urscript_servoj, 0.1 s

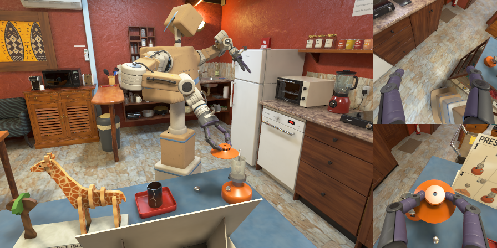R joints 65 77 -77 117 -50 -51 -134, 459 -493 266, 68 -31 -67, -42 -91 0, 36, tips 0 -26 145, 0 26 146. L joints 129 77 -80 144 -84 10 -109, 364 329 473, 65 -20 -73, -10 -98 18, 126, tips 0 75 146, 0 -74 147. Torso joints 684. Base. Camera 669 -1259 614, -41 86 -32, 90 43 0
servoj([1.1400, 1.3405, -1.3513, 2.0473, -0.8801, -0.8893, -2.3335]) # right
rq_move(182) # right
set_thumb([0.000, -0.026, 0.145]) # right
set_index([0.000, 0.026, 0.146]) # right
servoj([2.2487, 1.3447, -1.4049, 2.5175, -1.4592, 0.1659, -1.9026]) # left
rq_move(0) # left
set_thumb([0.000, 0.075, 0.146]) # left
set_index([0.000, -0.074, 0.147]) # left
set_torso([0.684])
set_base([0.000, 0.000, 0.0000])

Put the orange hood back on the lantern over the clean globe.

servoj([1.1981, 1.2356, -1.3120, 2.0434, -1.0197, -0.8752, -2.2868]) # right
rq_move(212) # right
set_thumb([0.000, -0.006, 0.138]) # right
set_index([0.000, -0.004, 0.134]) # right
servoj([2.2491, 1.3457, -1.4046, 2.5174, -1.4589, 0.1669, -1.9035]) # left
set_base([0.000, 0.000, 0.0002])
